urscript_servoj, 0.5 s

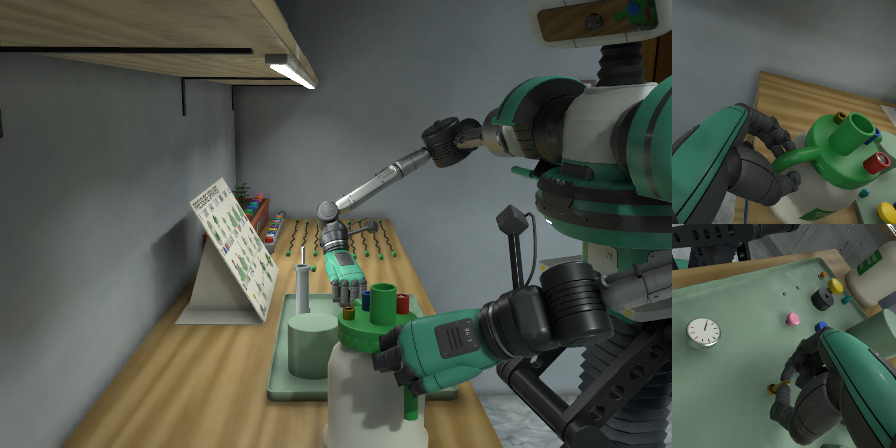R joints 68 77 -93 87 126 -68 -109, 366 -368 21, -1 0 -100, -22 98 0, 0, tips 18 36 105, 19 55 107, 6 43 73, -10 40 65, -22 39 59. L joints 18 96 -41 125 137 -10 6, 418 211 180, 1 -81 -59, -100 -7 7, 21, tips 15 -29 124, 24 -65 125, 6 -65 125, -10 -41 66, -22 -39 60. Torso joints 282. Base. Camera 622 859 474, -17 -96 -20, -98 17 1
servoj([1.1913, 1.3378, -1.6252, 1.5239, 2.1924, -1.1787, -1.9000]) # right
rq_move(255) # right
set_thumb([0.018, 0.036, 0.105]) # right
set_index([0.019, 0.055, 0.107]) # right
set_middle([0.006, 0.043, 0.073]) # right
set_ring([-0.010, 0.040, 0.065]) # right
set_little([-0.022, 0.039, 0.059]) # right
servoj([0.3130, 1.6792, -0.7134, 2.1837, 2.3860, -0.1734, 0.1133]) # left
rq_move(200) # left
set_thumb([0.015, -0.029, 0.124]) # left
set_index([0.024, -0.065, 0.125]) # left
set_middle([0.006, -0.065, 0.125]) # left
set_ring([-0.010, -0.041, 0.066]) # left
set_little([-0.022, -0.039, 0.060]) # left
set_torso([0.282])
set_base([0.000, 0.000, 0.0000])

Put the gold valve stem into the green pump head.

servoj([1.2540, 1.3492, -1.5607, 1.7744, 2.0967, -1.0734, -1.5014]) # right
set_thumb([0.018, 0.038, 0.104]) # right
set_index([0.019, 0.053, 0.106]) # right
set_middle([0.006, 0.043, 0.067]) # right
set_ring([-0.010, 0.040, 0.061]) # right
set_little([-0.021, 0.040, 0.055]) # right
servoj([0.3102, 1.6781, -0.7101, 2.1830, 2.3819, -0.1740, 0.1173]) # left
rq_move(201) # left
set_base([0.000, 0.000, 0.0002])
